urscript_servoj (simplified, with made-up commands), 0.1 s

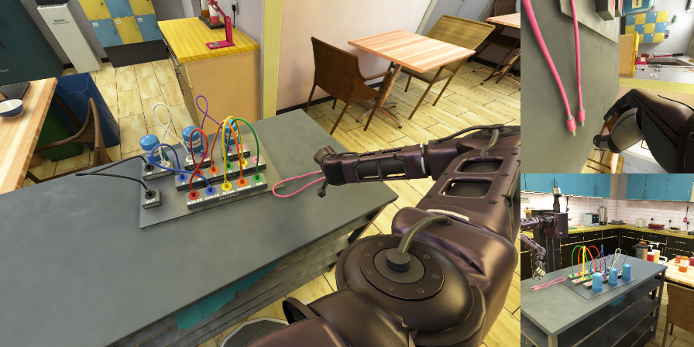R joints 61 92 -100 113 5 -59 55, 374 -527 69, -3 -72 -70, 100 -5 0, 15, tips 12 20 105, 13 59 105, 5 36 63, -8 33 55, -18 33 50. Torso joints 725. Base. Head -36 49. Camera 113 -49 583, 54 -38 -75, -58 -81 0
servoj([1.0601, 1.5970, -1.7367, 1.9712, 0.0812, -1.0241, 0.9538])
rq_move(207)
set_thumb([0.012, 0.020, 0.105])
set_index([0.013, 0.059, 0.105])
set_middle([0.005, 0.036, 0.063])
set_ring([-0.008, 0.033, 0.055])
set_little([-0.018, 0.033, 0.050])
set_torso([0.725])
set_base([0.000, 0.000, 0.0000])
set_head([-0.6213, 0.8513])

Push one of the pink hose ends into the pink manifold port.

servoj([1.0507, 1.5209, -1.7326, 1.9314, 0.1421, -1.1668, 1.0134])
set_middle([0.005, 0.037, 0.062])
set_little([-0.017, 0.033, 0.050])
